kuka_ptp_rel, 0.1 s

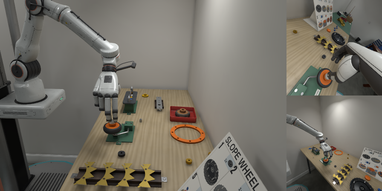R joints 12 18 109 -63 62 88, 578 -237 969, 1 0 -100, 4 -100 0, 50, tips 21 31 176, 34 102 178, 9 102 177, -14 58 91, -31 56 81. Torso joints 528. Base. Camera 744 -1102 1403, -3 93 -36, 100 4 1

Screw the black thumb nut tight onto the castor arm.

PTP_REL {A1 1.74, A2 0.60, A3 -0.29, A4 -0.05, A5 -3.97, A6 -2.42}
GRIP(49.6)
